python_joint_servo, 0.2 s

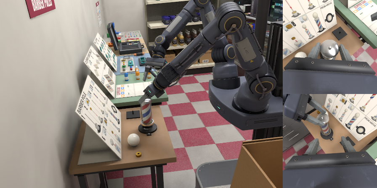R joints -24 25 -21 110 52 30 84, 511 -61 1026, 40 57 -72, 83 -56 0, 69. L joints -11 33 -4 107 52 11 91, 559 61 980, 51 -47 -72, -67 -74 1, 59. Torso joints 532. Base. Camera 628 1132 1504, -4 -91 -42, -99 9 -8
right.servo_j([-0.427, 0.445, -0.371, 1.912, 0.909, 0.517, 1.473])
right.gripper.move(0.069)
left.servo_j([-0.186, 0.585, -0.063, 1.862, 0.912, 0.200, 1.592])
left.gripper.move(0.059)
torso.move(0.532)
base.move(0.000, 0.000, 0.000)

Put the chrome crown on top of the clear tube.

left.servo_j([-0.189, 0.584, -0.063, 1.867, 0.914, 0.187, 1.590])
left.gripper.move(0.072)
